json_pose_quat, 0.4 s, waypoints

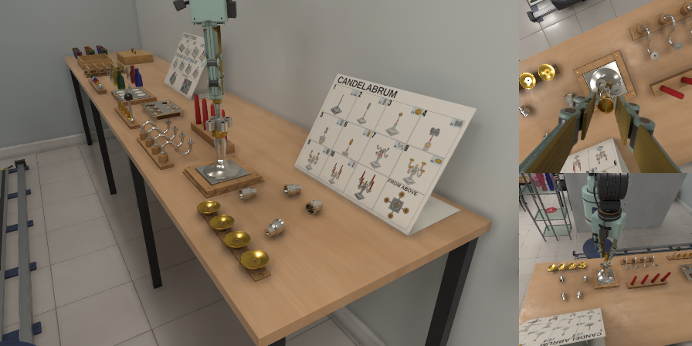R 800 -13 263, 0 0 -100, 51 86 0, 36. Base. Camera 412 -921 507, 44 78 -45, 87 -50 -2
{"arm": {"position": [0.800, -0.013, 0.263], "rotation": [0.000, -0.264, -0.964, 0.002], "gripper": 0.036}, "base": [0.000, 0.000, 0.000]}

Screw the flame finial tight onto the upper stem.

{"arm": {"rotation": [0.000, -0.269, -0.963, 0.002], "gripper": 0.000}}
